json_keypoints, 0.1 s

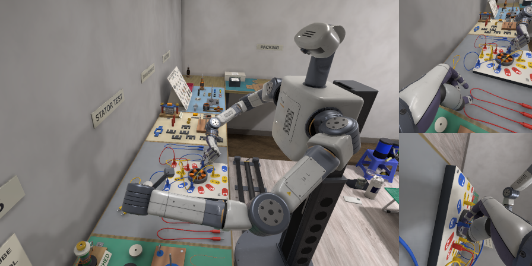R 422 -154 51, 66 45 -61, -58 82 -2, 1, tips 16 35 124, 16 58 125, 7 45 64, -11 43 56, -22 42 51. L 611 199 157, -43 -25 -87, -51 86 0, 8, tips 15 -30 125, 15 -63 125, 6 -43 74, -10 -40 66, -22 -39 60. Base. Camera 550 777 744, -9 -87 -48, -100 9 3
{"right": {"points": [343.6, -208.0, 123.7, 428.2, -162.4, 51.2, 416.2, -145.4, 50.8], "thumb": [16.0, 35.5, 124.2], "index": [15.9, 57.7, 125.5], "middle": [6.8, 44.9, 63.7], "ring": [-10.5, 42.5, 56.0], "little": [-21.8, 41.5, 50.9]}, "left": {"points": [663.0, 229.1, 261.5, 604.4, 210.7, 157.4, 618.5, 186.5, 157.5], "thumb": [14.7, -30.3, 124.7], "index": [15.2, -62.9, 125.4], "middle": [6.5, -43.5, 74.1], "ring": [-9.8, -40.2, 66.1], "little": [-21.6, -39.2, 59.7]}, "base": [0.0, 0.0, 0.000]}

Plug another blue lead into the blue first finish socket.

{"right": {"points": [344.3, -208.1, 120.4, 428.6, -162.3, 47.6, 417.0, -146.0, 47.3], "thumb": [18.0, 47.4, 120.2], "index": [17.9, 44.7, 120.5], "middle": [6.8, 44.9, 62.7], "ring": [-10.8, 42.7, 55.9], "little": [-21.2, 41.0, 51.2]}, "left": {"points": [663.3, 228.9, 261.2, 604.7, 210.7, 157.2, 618.9, 186.3, 157.3], "thumb": [15.4, -30.2, 124.9], "index": [15.2, -63.9, 125.7], "middle": [6.4, -43.5, 74.5], "ring": [-9.9, -40.7, 65.7], "little": [-20.9, -39.2, 59.5]}, "base": [0.0, -0.1, 0.000]}
